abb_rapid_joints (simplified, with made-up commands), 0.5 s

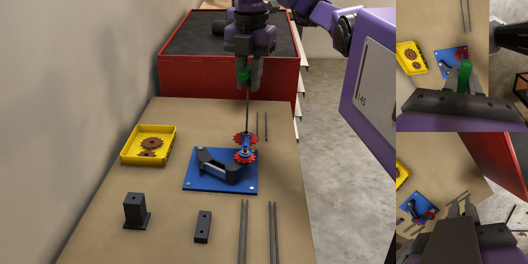R joints 171 94 38 131 -11 -150 143, 333 -350 185, 0 0 -100, -61 -79 0, 17. L joints 153 -12 58 88 6 -82 147, 354 -124 193, -1 1 -100, -86 51 1, 21. Torso joints 691. Base. Camera 479 593 506, -2 -86 -51, -100 4 -3
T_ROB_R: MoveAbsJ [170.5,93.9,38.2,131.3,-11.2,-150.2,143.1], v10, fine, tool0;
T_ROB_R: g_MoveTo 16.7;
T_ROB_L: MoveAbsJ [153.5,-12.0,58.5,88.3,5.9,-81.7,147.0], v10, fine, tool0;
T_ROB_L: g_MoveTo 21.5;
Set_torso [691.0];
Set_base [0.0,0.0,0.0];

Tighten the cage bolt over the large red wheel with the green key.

T_ROB_L: MoveAbsJ [153.7,-12.3,58.1,88.5,6.4,-81.0,149.1], v10, fine, tool0;
T_ROB_L: g_MoveTo 0.0;
Set_base [-0.2,0.0,0.0];
